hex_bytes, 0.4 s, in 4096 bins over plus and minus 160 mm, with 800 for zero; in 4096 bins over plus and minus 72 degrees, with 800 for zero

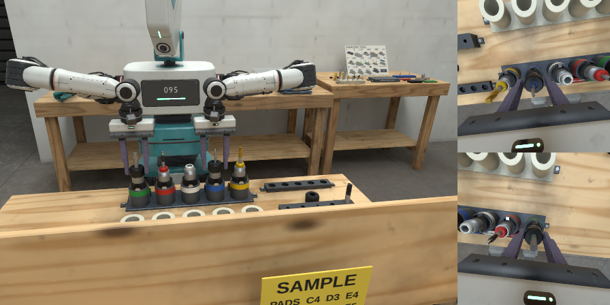R -292 479 980, 0 100 0, -99 0 -13, 50. L -41 480 1020, 0 100 0, -98 0 -18, 59. Base. Camera 611, 0 39 92, 100 -1 0

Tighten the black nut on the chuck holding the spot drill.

7FC7FF8037FD800D32B0F7FF8018007FF7FB2BA8A0800800800
